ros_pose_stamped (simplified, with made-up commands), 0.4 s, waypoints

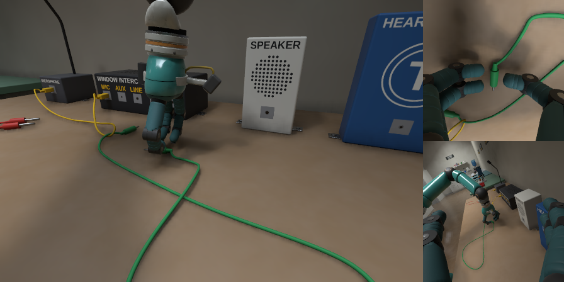R 482 -215 343, 19 98 -7, 94 -20 -29, 126, tips 0 -75 146, 12 74 147, -12 74 147. L 456 239 15, -4 11 -99, -96 -28 1, 22, tips 0 20 129, 12 -19 131, -12 -19 130. Base. Head 23 24. Camera 187 36 170, 84 35 -41, 39 -92 0
right_pose: {position: {x: 0.4818, y: -0.2146, z: 0.3434}, orientation: {x: -0.627, y: -0.377, z: -0.457, w: 0.507}}
right_gripper: {position: 0.1261}
right_thumb: {thumb_x: 0.0000, thumb_y: -0.0749, thumb_z: 0.1456}
right_index: {index_x: 0.0115, index_y: 0.0736, index_z: 0.1467}
right_middle: {middle_x: -0.0115, middle_y: 0.0736, middle_z: 0.1467}
left_pose: {position: {x: 0.4556, y: 0.2391, z: 0.0148}, orientation: {x: -0.799, y: 0.599, z: 0.050, w: 0.034}}
left_gripper: {position: 0.0222}
left_thumb: {thumb_x: 0.0000, thumb_y: 0.0203, thumb_z: 0.1293}
left_index: {index_x: 0.0115, index_y: -0.0189, index_z: 0.1307}
left_middle: {middle_x: -0.0115, middle_y: -0.0192, middle_z: 0.1304}
base: {forward: 0.0000, left: 0.0000, turn_left: 0.000}
head: {pan: 0.399, tilt: 0.419}

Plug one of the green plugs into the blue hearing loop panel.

right_pose: {position: {x: 0.4818, y: -0.2147, z: 0.3432}, orientation: {x: -0.627, y: -0.377, z: -0.457, w: 0.507}}
left_pose: {position: {x: 0.4556, y: 0.2391, z: 0.0077}, orientation: {x: -0.796, y: 0.602, z: 0.048, w: 0.036}}
left_gripper: {position: 0.0201}
left_thumb: {thumb_x: 0.0000, thumb_y: 0.0182, thumb_z: 0.1293}
left_index: {index_x: 0.0115, index_y: -0.0169, index_z: 0.1308}
left_middle: {middle_x: -0.0115, middle_y: -0.0171, middle_z: 0.1303}
base: {forward: 0.0000, left: 0.0001, turn_left: 0.000}
